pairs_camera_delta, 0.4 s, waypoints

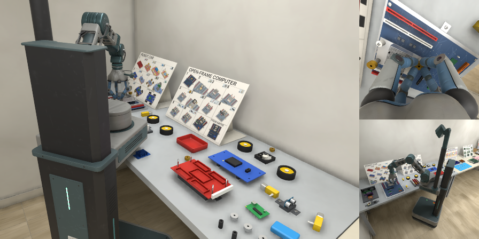R -353 -135 1532, -5 92 39, -93 9 -35, 14, tips 0 -16 156, 16 0 156, 0 17 156, -17 0 156. Base. Camera 558, 5 -92 -39

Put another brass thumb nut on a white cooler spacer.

position x=+0 y=+0 z=+1 rotation rx=-2.8 ry=+49.0 rz=+20.4 grip=-14 thumb thumb_x=-1 thumb_y=+14 thumb_z=-7 index index_x=-24 index_y=+1 index_z=-15 middle middle_x=-3 middle_y=-24 middle_z=-14 ring ring_x=+24 ring_y=+1 ring_z=-15 | base forward=+0 left=+0 turn_left=+0.0
